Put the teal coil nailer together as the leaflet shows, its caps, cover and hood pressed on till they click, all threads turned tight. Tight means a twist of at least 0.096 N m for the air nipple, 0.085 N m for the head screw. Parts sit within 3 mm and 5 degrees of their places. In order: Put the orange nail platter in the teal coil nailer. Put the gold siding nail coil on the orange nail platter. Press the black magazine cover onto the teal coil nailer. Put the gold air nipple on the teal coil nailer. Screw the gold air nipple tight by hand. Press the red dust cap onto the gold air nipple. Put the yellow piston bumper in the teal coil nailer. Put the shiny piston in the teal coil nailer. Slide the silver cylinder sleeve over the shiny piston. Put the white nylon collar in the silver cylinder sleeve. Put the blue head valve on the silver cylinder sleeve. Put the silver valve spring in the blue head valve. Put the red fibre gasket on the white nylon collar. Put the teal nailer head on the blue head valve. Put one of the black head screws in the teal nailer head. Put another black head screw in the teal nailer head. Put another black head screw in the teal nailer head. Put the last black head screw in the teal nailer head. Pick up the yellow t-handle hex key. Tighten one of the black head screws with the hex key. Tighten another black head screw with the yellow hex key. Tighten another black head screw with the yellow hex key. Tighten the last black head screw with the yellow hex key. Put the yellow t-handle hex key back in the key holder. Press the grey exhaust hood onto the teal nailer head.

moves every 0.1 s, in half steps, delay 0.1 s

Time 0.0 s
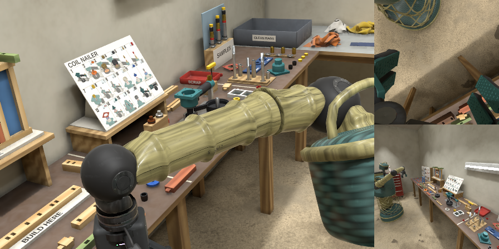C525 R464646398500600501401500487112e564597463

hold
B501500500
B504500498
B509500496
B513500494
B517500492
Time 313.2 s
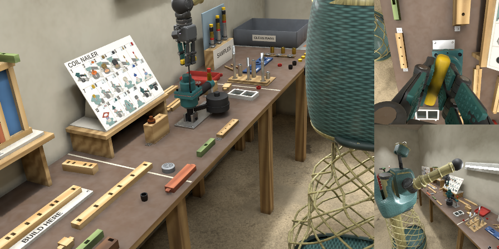C525 R488639702500600500427500568017e583548766

R498500499500396500500
R498500499500396500500
R498500499500396500500
R499500497500396500500
R499500497500396500500e497534512
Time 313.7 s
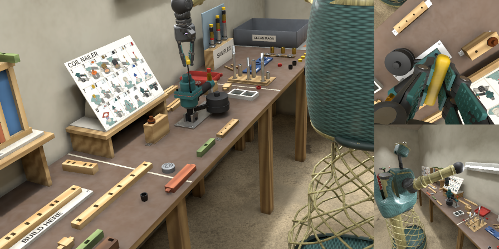C525 R487639702500600500402500478017e583555770

R499498497500396500500
R501500498500396500500
R499500497500414500500
R499500497500456500500
R498498499500488500500
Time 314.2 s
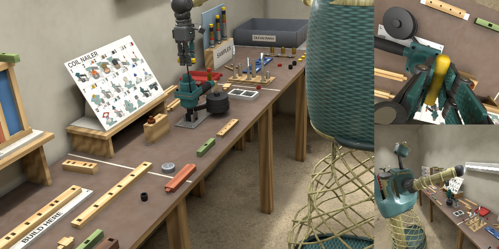C525 R487639701500600500458500409017e582562772

R500498500
hold
R501500498
R502502497
R504504498
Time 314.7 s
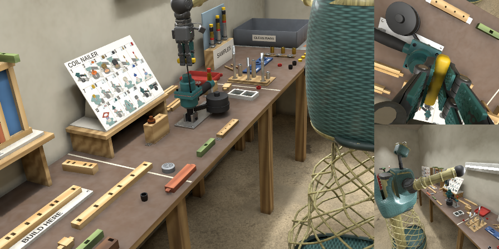C525 R487639701500600500463500407017e582562772

R503506499
R500508500500506500500
R500506500500518500500
R500504500500528500500
R500500500500532500500
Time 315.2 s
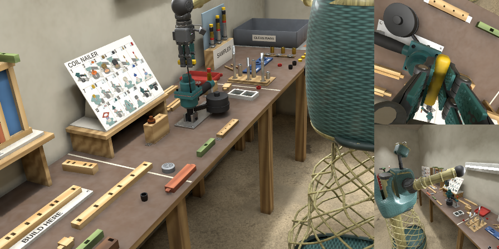C525 R488641701500600500458500409017e582562772

R500500500501546498500
R500502500501574498500
R500502500501594498500
R500502500500602500500
R500502500500604500500
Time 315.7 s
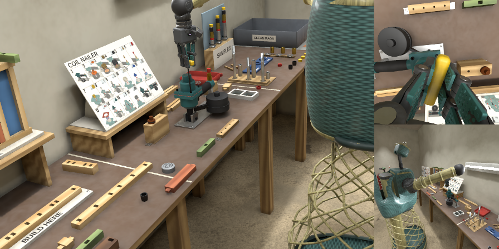C525 R488641701500600500416500446017e582559771

R501502498500604500500e503480492
R501502498500604500500
R501502498502604501500
R501502498500602500500
R501502498500602500500
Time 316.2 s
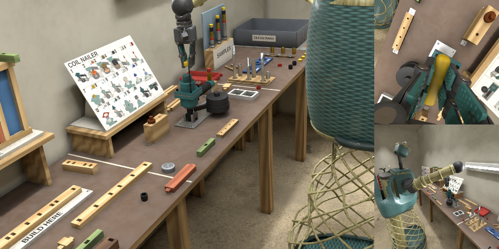C525 R488641701500600500408500539017e583552768

R501502498500604500500
R501502498500604500500e500474486
R499502497501604498500
R498502499501604498500
R498502499502604501500
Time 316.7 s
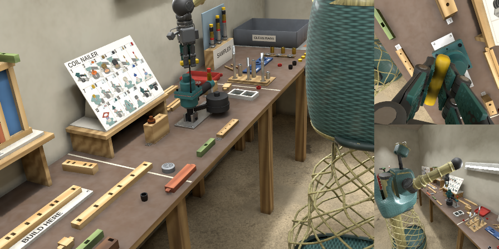C525 R488641701500600500470500595017e583544764

R501502498502604501500
R500502500503604499500
R498502499501604498500
R498502499503604499500e494462469
R500502500503604499500
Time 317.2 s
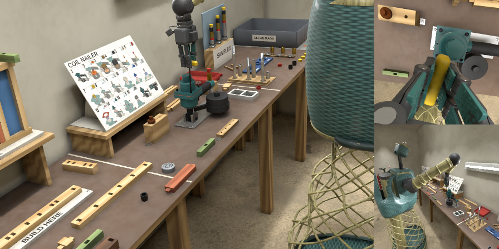C525 R488641701500600499569501573017e583534757

R500502500503604499500
R500502500501604498500
R500504500504602498500
R500504500504602498500
R500504500502604497500
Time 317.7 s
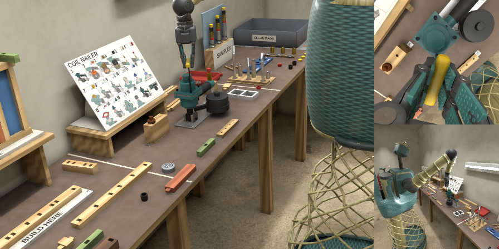C525 R488641701499600499599501485017e582523748

R500504500502604497500
R500504500502584497500
R501504498504544498500
hold
R500504500
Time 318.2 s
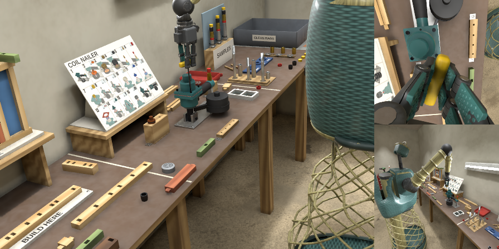C525 R488641701499600499561500420017e580513735

hold
R500500500
R502492501501494498500
R502486501501470498500
R503488499501432498500
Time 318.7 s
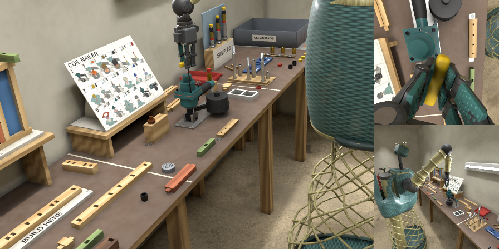C525 R488641701499600499561500421017e580513735

R501496498500402500500
R500502500500392500500
R500502500500392500500
R501498498500390500500
R501498498499390502500
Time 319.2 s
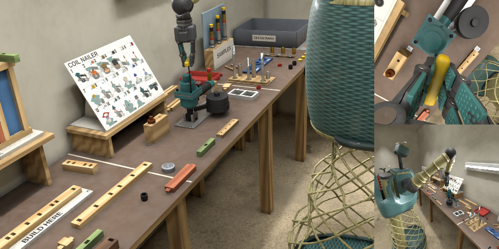C525 R488640701500600500600500492017e582523748

R500500500499390502500
R499500502500392500500
R500500500500392500500
R499500497500390500500
R500498500500390500500
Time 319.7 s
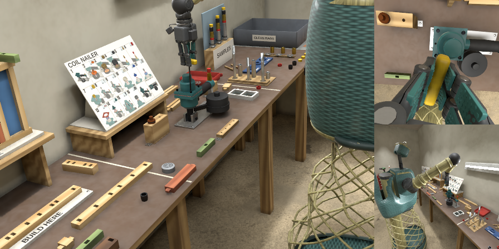C525 R488639701500600500559500581017e583536759

R499498502500392500500
R499500502498394499500
R498500499500394500500
R498500499500396500500
R498500499500396500500
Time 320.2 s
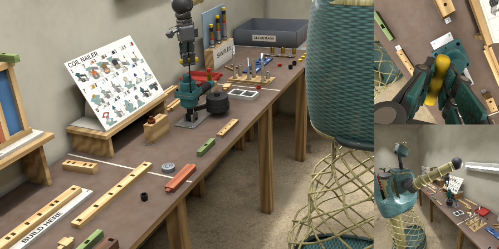C525 R488639702500600500463500593017e583546765

R497500501500396500500
R498500499500396500500
R498500499500396500500
R498500499498396499500
R499500497498396499500
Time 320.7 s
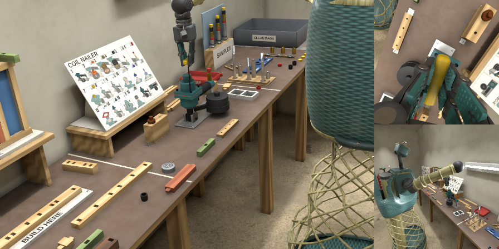C525 R488639702500600501403500523017e583553769

R499500497499396502500
R499500497499396502500e499530512
R499498497500396500500
R501500498500396500500
R499500497500398500500
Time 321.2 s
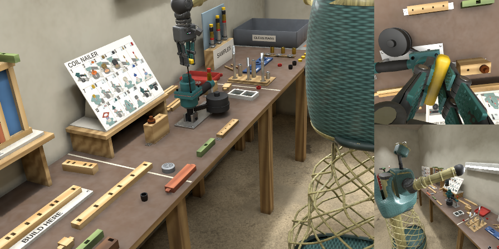C525 R487639701500600500426500432017e582560771

R501500498500426500500
R501500498500468500500
hold
hold
R498498499
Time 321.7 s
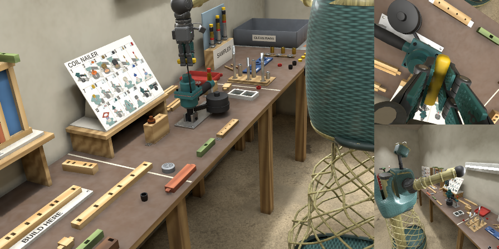C525 R487639701500600500470500405017e582563772

R498500499
R498504499
R498508499
R498508499502512501500
R501504498500526500500
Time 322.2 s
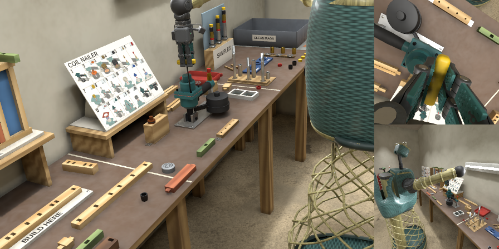C525 R487640701500600500469500405017e582563772

R500504500501532503500
R500502500499538502500
R500500500500562500500
R498500499500588500500e501488496
R498500499502600501500
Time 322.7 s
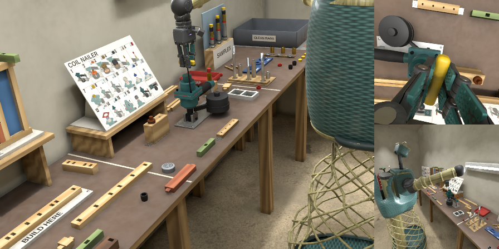C525 R487641701500600500431500428017e582561772

R500500500502602501500
R500500500499604502500
R500500500499604502500
R501500498501604503500
R499500497502604501500e503478492
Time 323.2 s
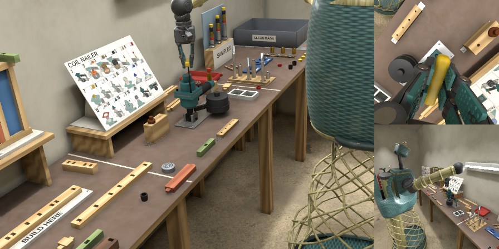C525 R488641702501600500401501515017e582556769

R499500497502604501500
R498500499499604502500
R501500498499604502500
R499500497501604503500
R499500497501602503500
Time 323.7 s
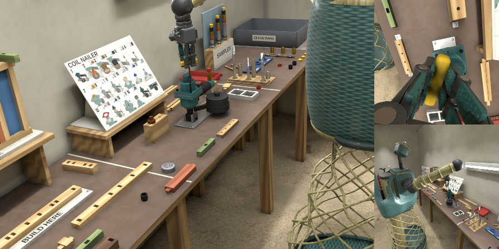C525 R488641701501600500456500590017e582549766

R498500499502604501500
R498500499501604503500
R498500499501604503500
R498500499502604501500
R498502499502604501500e498466474
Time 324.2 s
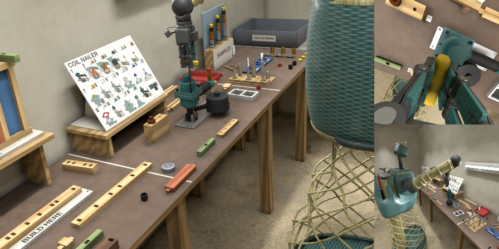C525 R488641701500600499548500588017e582540761

R498502499502602501500
R498502499502604501500
R498502499502606501500
R498502499503598499500
R498502499503562499500
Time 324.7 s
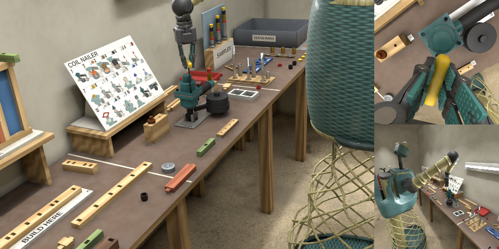C525 R488641701500600499599500512017e582530753

hold
hold
hold
R500502500502496501500
R500500500502490501500
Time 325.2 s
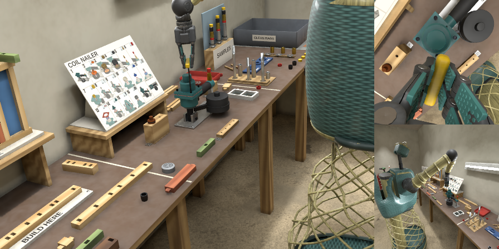C525 R488641701500600499600500495017e581526750

R500492500503486499500
R499484502501486498500
R500480500500490500500
R499480497502492501500
R500466500502480501500
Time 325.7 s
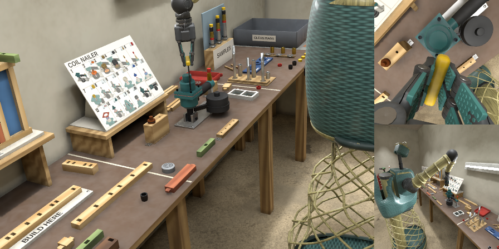C525 R488638701500600500600500505017e583526751

R498452499500462500500
R497448501498440499500
R499454502500420500500
R496460502500412500500
R494464501500410500500
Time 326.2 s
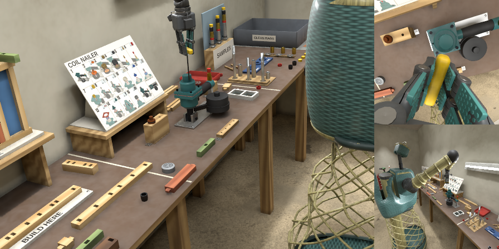C525 R487626701500600500585500553017e587528755

R493468503500410500500
R493472503500410500500
R493474503500408500500
R491476503500408500500
R491480503500410500500
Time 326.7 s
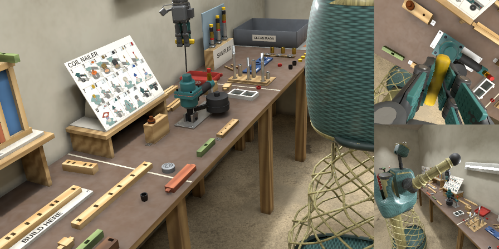C525 R486618702500600500516500599017e587535761

R491484503500410500500
R488486504500410500500
R487488506500408500500
R486494507499408502500
R486496507499410502500
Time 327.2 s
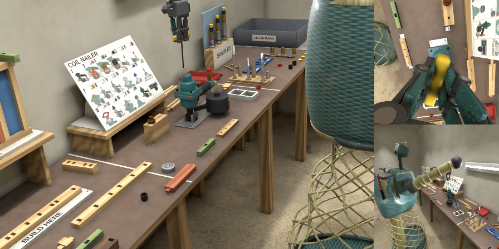C525 R483615704500600500444500583017e585542764

R486498507500410500500e487534513
R486502507502408501500
R483508508502408501500
R483510508500410500500
R486512507500410500500
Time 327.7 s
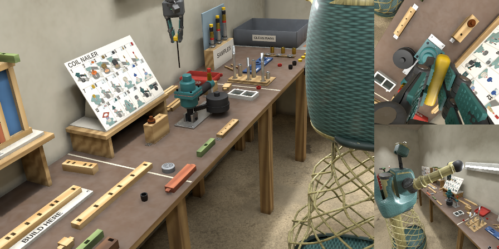C525 R478615706500600500400500504017e582551767

R487514506500410500500
R488516507500410500500
R489520505500410500500
R489524505499408502500
R491526503501408503500
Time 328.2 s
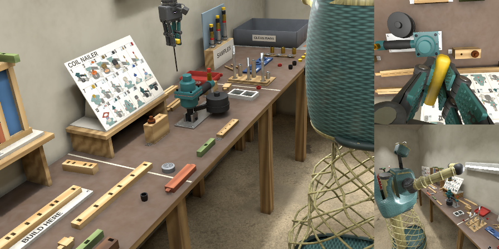C525 R475620708500600500431500428017e579558769

R492530502502410501500
R494534501502410501500
R494538501500410500500e492540509
R496544502500416500500
R497548501500440500500
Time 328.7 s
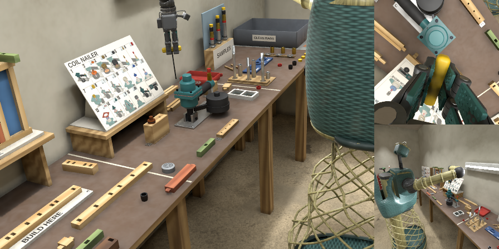C525 R473629709500600500507500400017e576567771

R498548499500466500500
R499530497500486500500
hold
R500498500
hold
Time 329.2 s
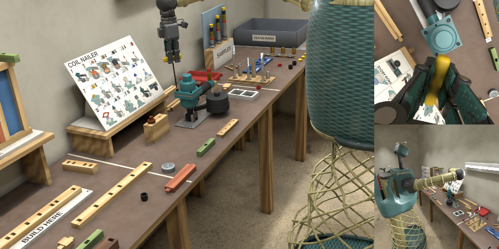C525 R473637709500600500529500404017e575573772

R500500500
R500506500
R502512501
R502512501
R501510498
R501506498
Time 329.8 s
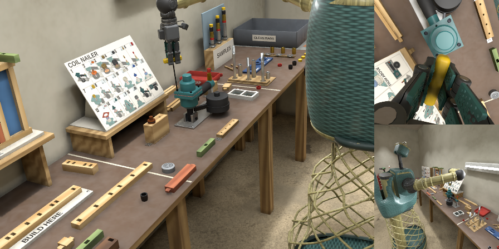C525 R473639710500600500529500404017e575573772

hold
hold
R500504500498530499500
R500504500498562499500
R499504497500574500500
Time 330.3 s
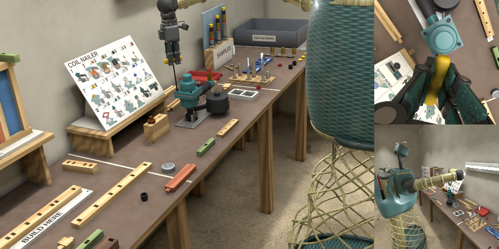C525 R473639710500600500521500402017e575573772

R499504497500576500500
R498502499500576500500e499494497
R500500500500576500500
R500500500500574500500
R500500500500572500500
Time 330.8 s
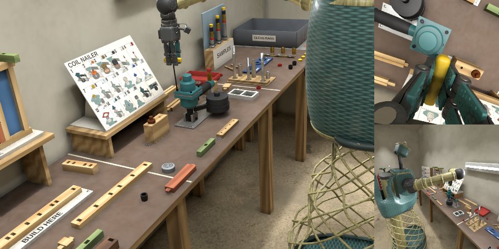C525 R473640710500600500453500412017e575570771

R498502499500560500500
R498504499502542501500
R498504499501522503500
hold
hold
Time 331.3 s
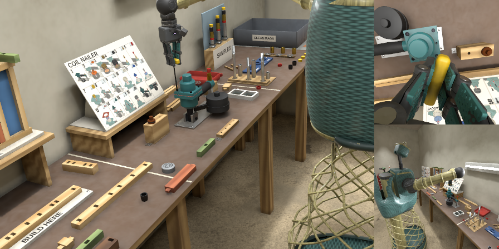C525 R473640710500600500418501442017e575568770

R500502500499542502500
R500502500500586500500e503492499
R498502499500602500500
R498502499500604500500
R501502498499604502500
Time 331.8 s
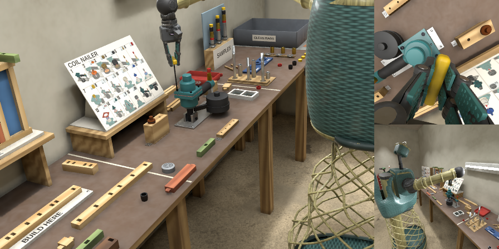C525 R473640710501600500401501489017e575566770

R501502498501604503500
R499502497502604501500
R499502497500604500500e500484493
R499502497499604502500
R500502500499604502500
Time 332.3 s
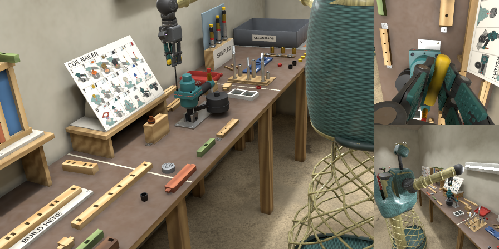C525 R473640710501600500434500575017e575560767

R498502499499604502500
R499502497502604501500
R499502497502604501500
R498502499502604501500e501478491
R498502499500602500500
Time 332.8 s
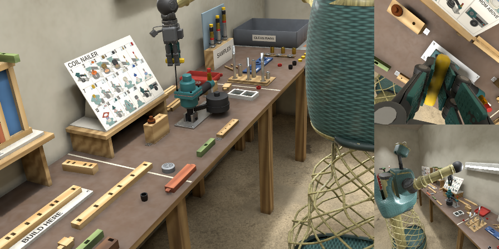C525 R473640709500600500525500597017e576553764

R498502499500604500500
R498502499502604501500
R498504499502604501500
R498504499502604501500
R500504500502604501500
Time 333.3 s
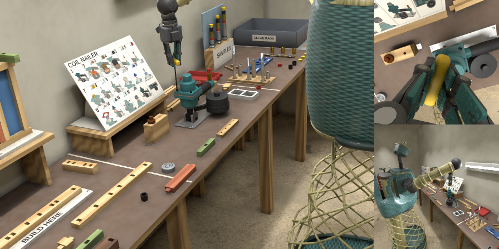C525 R473640709500600499594500535017e575545760

R500504500502604501500
R498504499501604498500
R498504499501604498500e492466468
R499504497501596498500
R499504497500560500500
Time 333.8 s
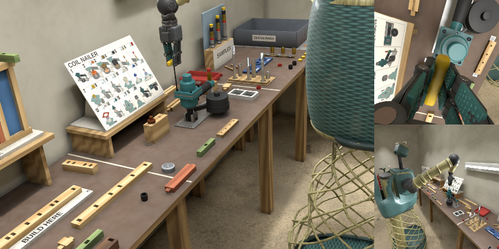C525 R473640709500600500582500442017e575536753

R499504497500522500500
R500504500500504500500
hold
R500502500500498500500
R499496497500494500500
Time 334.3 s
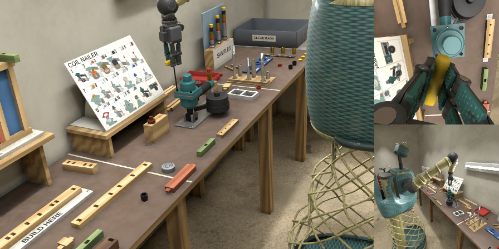C525 R473640709500600500563500422017e574533750

R499488497500484500500
R501486498500448500500
R503492499500412500500
R502500501500394500500
R500502500499390502500
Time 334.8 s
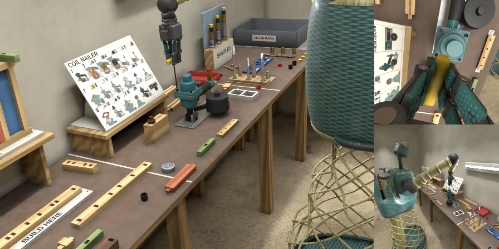C525 R473638709500600500587500450017e575536753

R500500500499390502500
R501498498502392501500
R500498500502392501500
R500500500500392500500e501540524
R500500500500392500500
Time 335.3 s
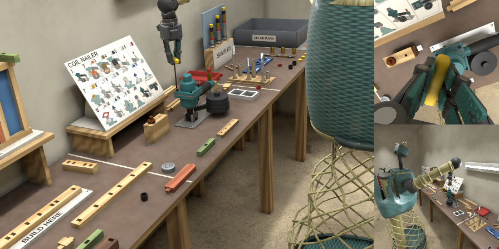C525 R473639709499600500588500547017e576545760

R500502500500394500500
R500500500500396500500
R500498500500396500500
R498498499500396500500
R498500499500396500500
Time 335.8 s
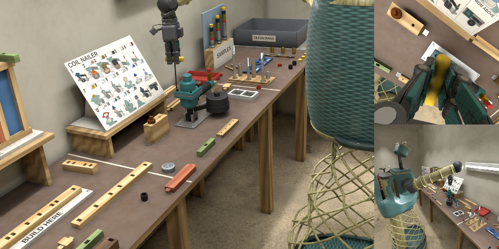C525 R473639710500600500510500600017e576554765

R500500500500396500500
R500500500500396500500
R498498499499396502500e499530512
R498500499500396500500
R498500499500396500500
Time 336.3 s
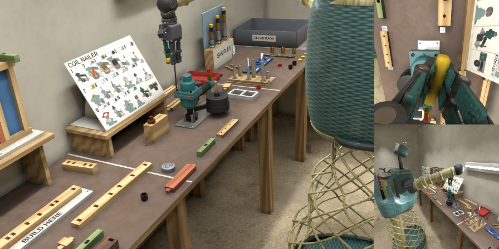C525 R473638710500600500423500564017e576561768

R498500499500396500500
R501500498500396500500
R500498500500396500500
R500500500500396500500
R498500499499394502500
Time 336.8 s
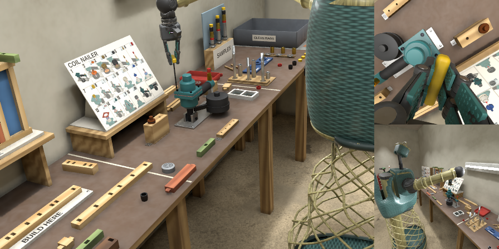C525 R473639710500600500404500473017e576566770

R499498497499396502500e500522507
R501500498502396501500
R501500498502406501500
R499500497500442500500
hold
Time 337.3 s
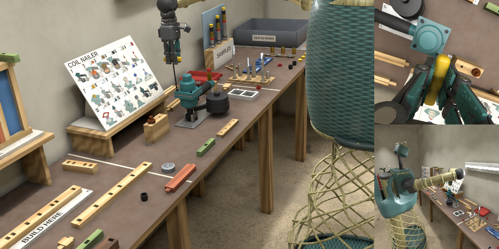C525 R473639710500600500465500406017e576571771

hold
hold
R501500498
R504502498
R503506499
R501508498500502500500
